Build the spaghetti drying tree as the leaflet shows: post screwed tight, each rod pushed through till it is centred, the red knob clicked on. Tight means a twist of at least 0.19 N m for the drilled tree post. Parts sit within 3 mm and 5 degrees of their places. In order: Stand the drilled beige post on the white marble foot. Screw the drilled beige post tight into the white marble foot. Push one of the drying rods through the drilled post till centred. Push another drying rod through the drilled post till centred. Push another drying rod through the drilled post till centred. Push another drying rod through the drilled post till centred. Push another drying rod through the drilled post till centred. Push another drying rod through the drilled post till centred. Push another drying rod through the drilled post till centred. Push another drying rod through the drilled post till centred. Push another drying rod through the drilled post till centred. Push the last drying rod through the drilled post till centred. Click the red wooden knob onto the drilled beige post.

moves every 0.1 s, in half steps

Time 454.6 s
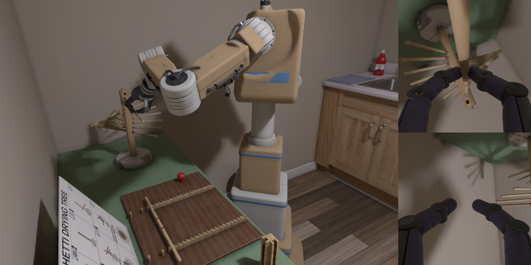C523 R498591608412544516477489403019t500482646i500517647e616577592 L431577496448569550415466460004t500511646i500491646e485540411

hold
hold
L501496504
L501496508
L500496512
L500496512
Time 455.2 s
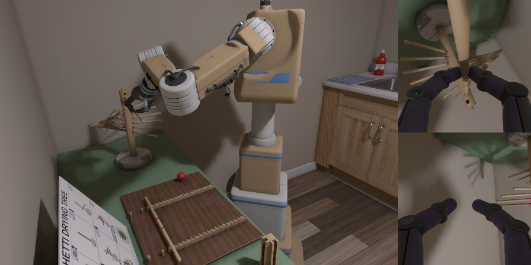C523 R498591608412544516477489403019t500482646i500517647e616577592 L431577497448569550415466460004t500511646i500491646e484540413

L501496510
L499496510
L499496510
L499496510
L499496510
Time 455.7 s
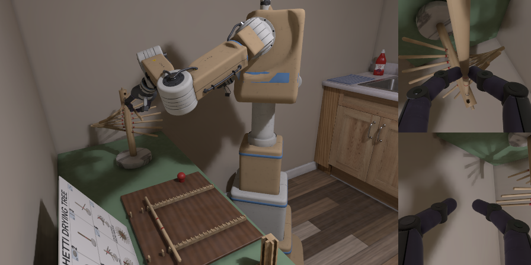C523 R498591608412544516477489403019t500482646i500517647e616577592 L430577500448569550415466460004t500511646i500491646e483540415

L499496510
L499496508
L499496508
hold
hold
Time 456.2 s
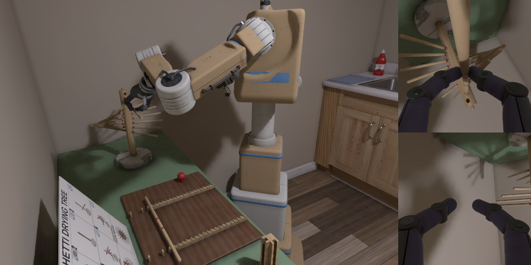C523 R498591608412544516477489403019t500482646i500517647e616577592 L429577502448569550415466460004t500511646i500491646e482541417

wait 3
L504498501
hold
hold
Lt500488495i500516493
hold
L502496502
L498496512
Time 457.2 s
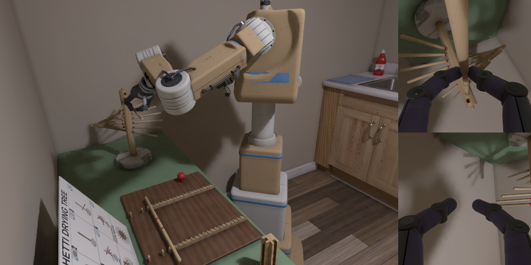C523 R498591608412544516477489403019t500482646i500517647e616577592 L429577502448569550415466460004t500511646i500490647e482541417

L493496521
L485496534
L480496546502500500500
L477496555
L476496561
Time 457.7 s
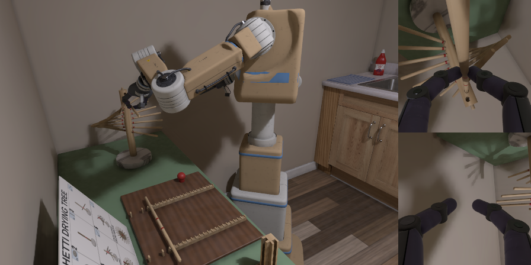C523 R498591608412544516477489403019t500482646i500517647e616577592 L424577511449569551415466460004t500511646i500490647e477542427

L474496563
L474496563
L473496565
L471496565
L472496563
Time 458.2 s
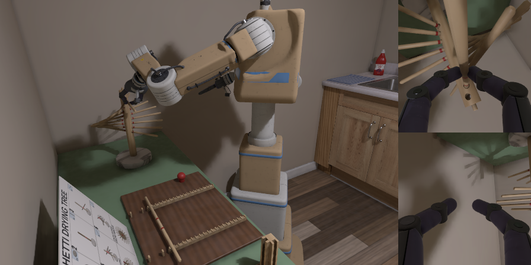C523 R498591608412544516477489403019t500482646i500517647e616577592 L416577528449569551415466460004t500511646i500490647e472542443

L474496559
L482496548
L485496536
L491496525
L494496517
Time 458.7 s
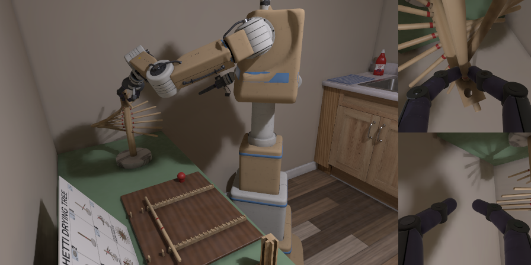C523 R498591608412544516477489403019t500482646i500517647e617577592 L411577540449569551415466460004t500511646i500490647e470539455

hold
hold
hold
hold
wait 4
Lt500494498i500509497
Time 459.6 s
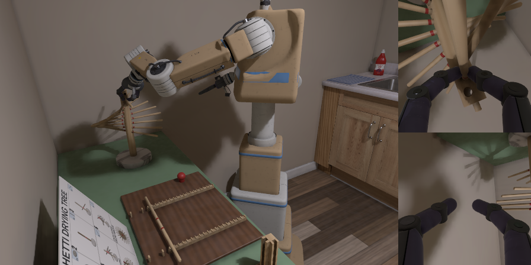C523 R498591608412544516477489403019t500482646i500517647e617577592 L410577541448569551415466460004t500511646i500490647e470539456

Lt500499500i500501500
Lt500502500i500498500
L502498498t500504500i500496500
Lt500507499i500493499
Lt500506500
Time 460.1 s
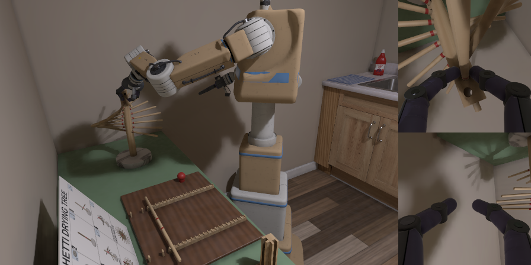C523 R498591608412544516477489403019t500482646i500517647e617577592 L410577541448569551415466460013t500515646i500486647e470539456

Lt500503500i500496500
hold
L506488499
L512472498
L519454496
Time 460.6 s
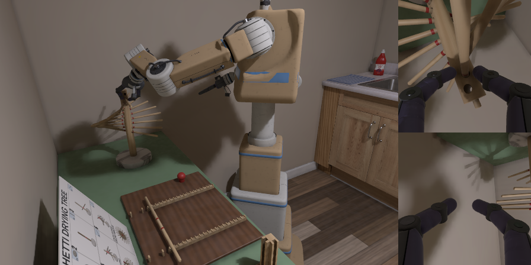C523 R498591608412544516477489403019t500482646i500517647e617577592 L411575541448569551415466460020t500518646i500482647e469538456

L527440493
L525444493
L515472496
L506490499
hold
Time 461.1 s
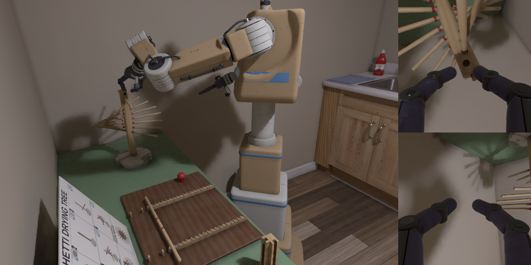C523 R498591608412544516477489403019t500482646i500517647e617577592 L415566540448569551415466460020t500518646i500482647e468535456

hold
L494518503493498495500
L483538508485496492500
L483540508485494494500
L488532502488496496500
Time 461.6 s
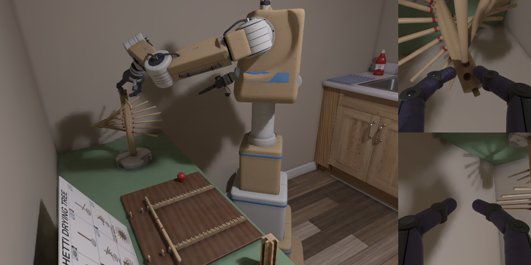C523 R498591608412544516477489403019t500482646i500517647e617577592 L412572541450575544415466460020t500518646i500482647e468533462

L490524499
L492520497
L496510498
L500502498
hold
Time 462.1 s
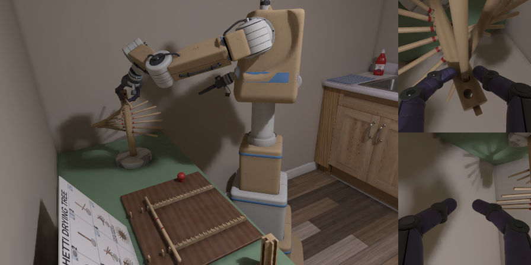C523 R498591608412544516477489403019t500482646i500517647e617576592 L410577542450576542415466461020t500518646i500482647e468533464

hold
Lt500496500i500506500
hold
Lt500496500
Lt500496500i500506499
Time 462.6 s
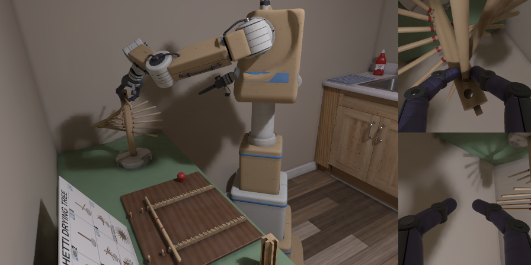C523 R498591608412544516477489403019t500482646i500517647e617577592 L410577542450576542415466461010t500514646i500487647e468533464

Lt500496500i500506499
Lt500496500i500505500
Lt500498499i500503499
Lt500495497i500509496
Lt500491496i500514493
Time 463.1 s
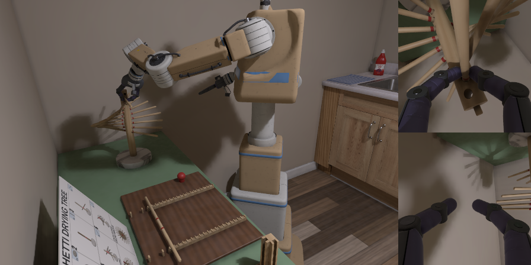C523 R498591608412544516477489403019t500482646i500517647e617577592 L410577542450576542415466461006t500513646i500490647e468533464

Lt500491496i500514493
Lt500490496
hold
hold
L504498497
L505498495
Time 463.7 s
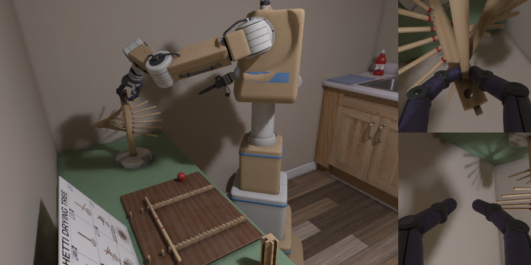C523 R498591608412544516477489403019t500482646i500517647e617577592 L410577541450576542415466461005t500512646i500491646e468533464

hold
L502496496
hold
hold
Lt500493497i500510496
Lt500498499i500503499
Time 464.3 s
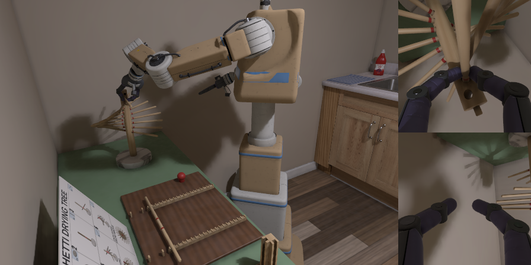C523 R498591608412544516477489403019t500482646i500517647e617577592 L410577541450576542415466461005t500512646i500491646e468534463

Lt500501500i500499500
Lt500503500i500497500
Lt500505500i500495500
Lt500506500i500493500
Lt500503500
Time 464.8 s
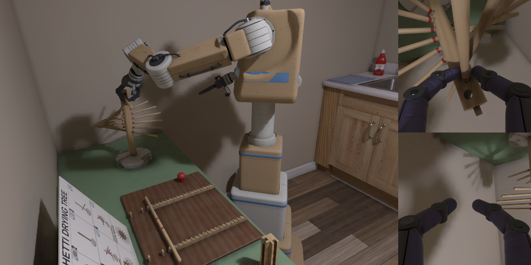C523 R498591608412544516477489403019t500482646i500517647e617577592 L410577541450576542415466461015t500517646i500486646e468534463

Li500497500
L504494499i500499500
L508482499
L514464498
L525446495
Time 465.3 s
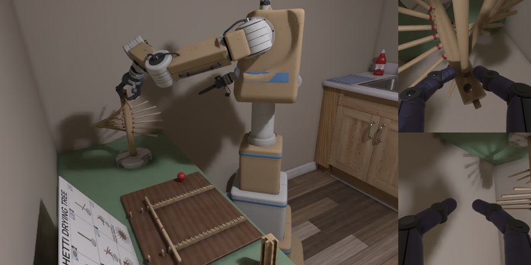C523 R498591608412544516477489403019t500482646i500517647e617577592 L412574541450576542415466460019t500518646i500483646e468532463

L529440492
L519458492
L508482497
hold
L502498498
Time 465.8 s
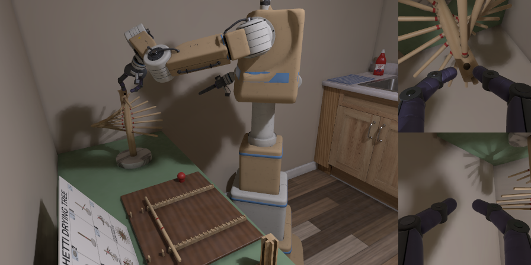C523 R498591608412544516477489403019t500482646i500517647e617577592 L415566540450576542415466460019t500518646i500483646e467529463

L499496492
L476482467
L452468437498500502500
L443468414e491466444
L448476406500498502500e494470437
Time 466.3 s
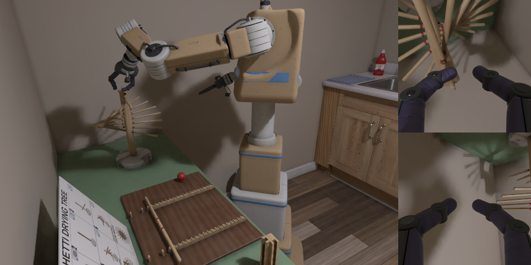C523 R498591608412544516477489403019t500482646i500517647e617576592 L407562529450576541415465461019t500518646i500483646e466524456

L454484401500498502500e500488437
L463490400e504494436
L469496399499500504500e509500431
L475502398e513506433
L484506393498498504500
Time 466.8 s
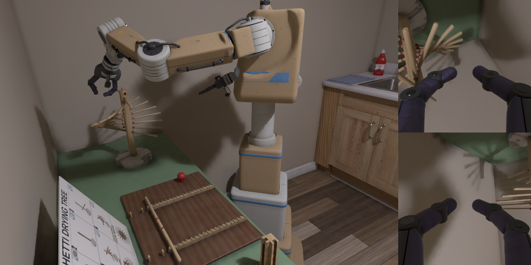C523 R498591608412544516477489403019t500482646i500517647e617576592 L397560503448575540416463460019t500518646i500483646e468523438

L490510394
L500516393
L508520394500500502500
L516526395498500504500
L523530400
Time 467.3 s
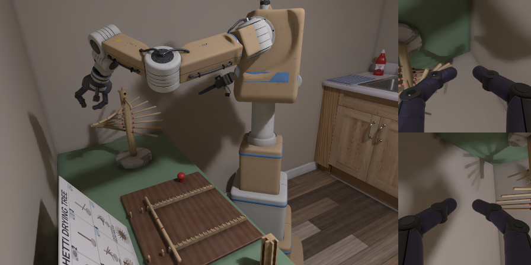C523 R498591608412544516477489403019t500482646i500517647e617576592 L396565475446575539417460460019t500518646i500483646e476527418

L530534405500500502500
L538538408500498502500
L544542411498498504500
L549544418
L555550420500500502500
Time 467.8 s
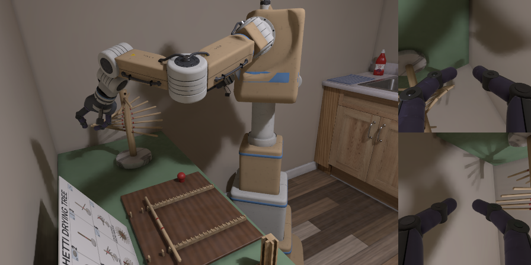C523 R498591607412544516477489403019t500482646i500517647e617576592 L406577450444574537419458460019t500518646i500483646e493528399

L556550427500500502500
L562554429500500502500
L565556436500500502500
L569558438499500504500
L570560443
